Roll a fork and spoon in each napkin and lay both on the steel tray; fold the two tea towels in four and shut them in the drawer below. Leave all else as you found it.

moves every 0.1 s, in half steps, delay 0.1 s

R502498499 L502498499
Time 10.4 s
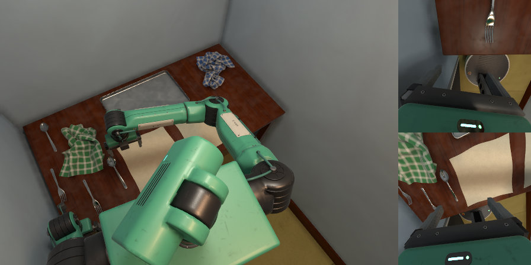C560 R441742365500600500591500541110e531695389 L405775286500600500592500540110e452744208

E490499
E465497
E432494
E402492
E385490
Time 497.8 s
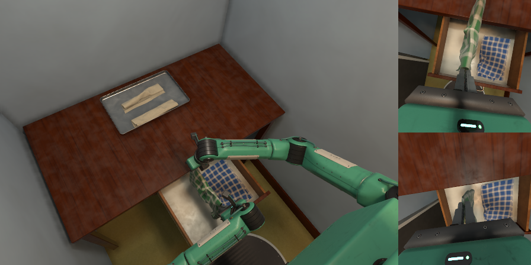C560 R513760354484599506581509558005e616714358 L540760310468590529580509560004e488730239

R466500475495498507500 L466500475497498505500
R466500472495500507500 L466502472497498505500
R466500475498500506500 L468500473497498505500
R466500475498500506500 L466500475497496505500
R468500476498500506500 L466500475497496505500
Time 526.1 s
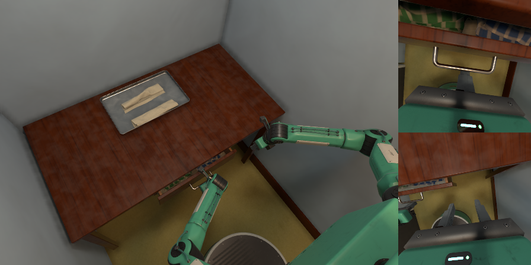C560 R594774393486597520582500557049e692703364 L530821355484595525582499557000e507733262

L487494513e498490513
L488494514e499490516
L487494515
L488494514
L488492514502500504500
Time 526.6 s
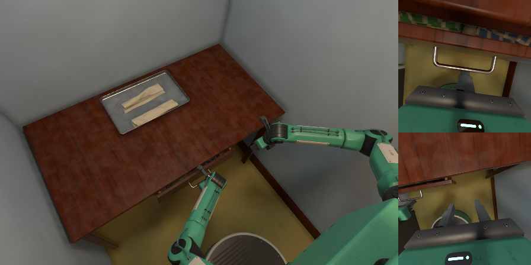C560 R594774393486597520582500557049e692703364 L529821357484595525582499557000e507731264

L488492514
L488492514
L488492514
L488492514
L487492515
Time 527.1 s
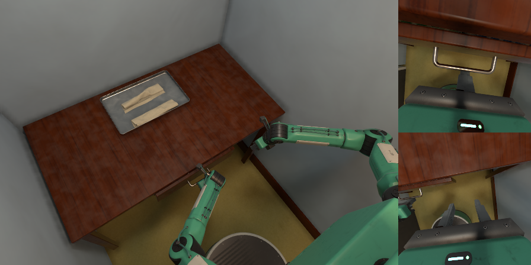C560 R594774393486597520582500557049e692703364 L528821359483595525582500557000e508731266

L487492515
L487492515
L487492515
L487492515
L488492514505500503500
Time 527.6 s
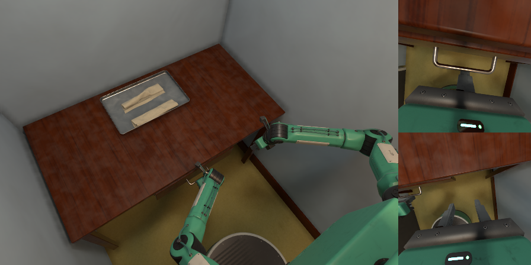C560 R594774393486597520582500557049e692703364 L526821361483595525582500557000e508730267

L488492514
L488490514
L487490515
L487490515
L499498497500500500500
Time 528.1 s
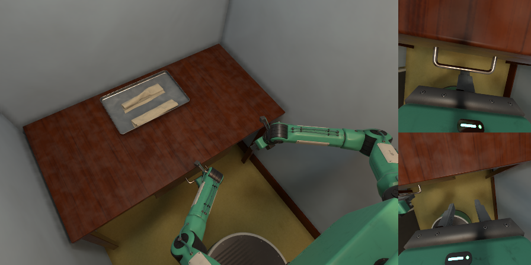C560 R594774393486597520582500557049e692703364 L525821362482595525582500557000e509730268

hold
hold
hold
hold
hold
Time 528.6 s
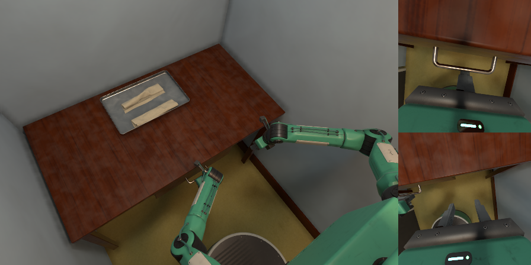C560 R594774393486597520582500557049e692703364 L525821362482595525582500557000e509730268

L505496489502500501510
L513492477502500501509
L520488463
L522484457501500498505
L519482455
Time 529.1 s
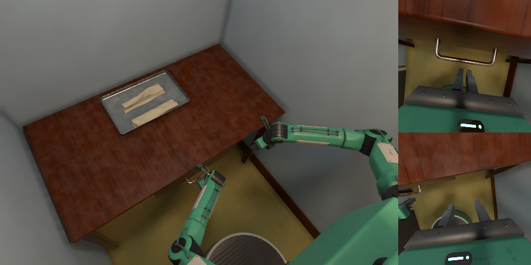C560 R594774393486597520582500557049e692703364 L528819357482595526582500557009e507731264

L517478458500500500506e476502474
L510472461500500500500
L504468459500500500505
L501464460
L497462459500500500505
